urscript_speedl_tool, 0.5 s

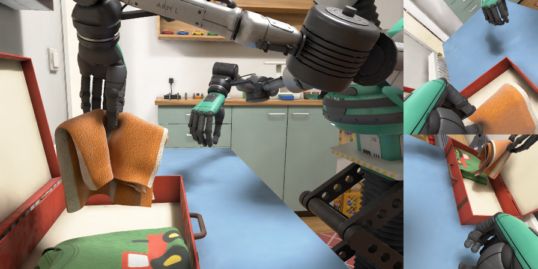R 30 163 863, 1 100 0, -53 0 -85, 23, tips 15 28 124, 21 65 125, 4 65 125, -13 66 121, -28 68 109. L -151 67 532, -4 100 -4, 15 -3 -99, 5, tips 16 -32 125, 21 -52 126, 2 -52 128, -13 -47 121, -28 -49 109. Base. Camera 304, 0 17 99, 100 -1 0

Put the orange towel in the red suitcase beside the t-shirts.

speedl(in_tool([0.000, 0.000, 0.000, 0.00, 0.00, 0.00]), a=5) # right
rq_move(195) # right
set_thumb([0.000, 0.000, 0.000]) # right
set_index([0.000, 0.000, 0.000]) # right
set_middle([0.000, 0.000, 0.000]) # right
set_ring([0.000, 0.000, 0.000]) # right
set_little([0.000, 0.000, 0.000]) # right
speedl(in_tool([-0.008, 0.038, 0.087, -0.06, -0.03, 0.00]), a=5) # left
rq_move(254) # left
set_thumb([0.000, 0.000, 0.000]) # left
set_index([0.000, 0.000, 0.000]) # left
set_middle([0.000, 0.000, 0.000]) # left
set_ring([0.000, 0.000, 0.000]) # left
set_little([0.000, 0.000, 0.000]) # left
set_base([0.000, 0.000, 0.000])
